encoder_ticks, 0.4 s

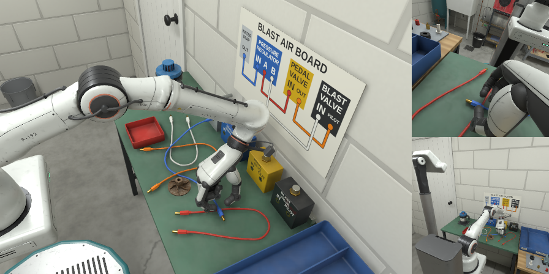R joints 8 64 54 -60 123 143, 632 -185 26, -2 -32 -95, -100 7 -1, 10, tips 24 44 155, 25 90 157, 9 62 105, -14 57 94, -30 55 84. Torso joints 513. Base. Camera 353 -635 796, 33 66 -67, 90 -44 1
2133,2771,2665,1370,3448,3677,10,24,44,155,25,90,157,9,62,105,-14,57,94,-30,55,84,513,0,0,2048

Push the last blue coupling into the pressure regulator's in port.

2136,2790,2670,1389,3407,3700,10,24,44,155,24,90,157,9,62,105,-14,57,94,-31,56,84,513,0,0,2048
